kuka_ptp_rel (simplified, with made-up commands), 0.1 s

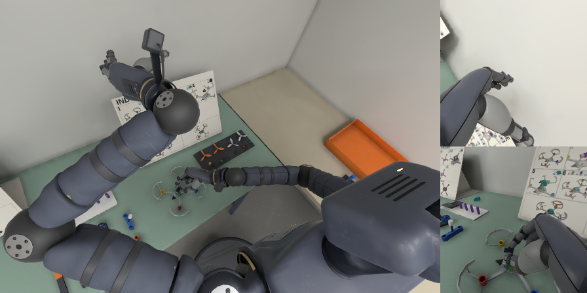R joints 39 16 -74 106 17 -40 72, 419 185 53, -11 67 -73, 88 41 25, 2, tips 15 35 124, 16 60 125, 7 45 63, -10 42 56, -22 42 51. L joints 99 52 -56 122 41 -102 153, 560 240 536, 90 -38 -20, -35 -92 18, 96, tips 15 12 123, 21 -106 124, 4 -106 125, -13 -107 122, -28 -104 102. Torso joints 718. Base. Camera 117 285 845, 45 -34 -83, -39 -91 16

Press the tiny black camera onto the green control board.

R: PTP_REL {A1 -1.27, A2 -0.19, A3 0.50, A4 -0.08, A5 -1.67, A6 -0.28, A7 0.52}
R: GRIP(0.0)
L: PTP_REL {A1 0.02, A2 -0.06, A3 -0.02, A4 -0.02, A5 -0.02, A6 -0.04, A7 0.00}
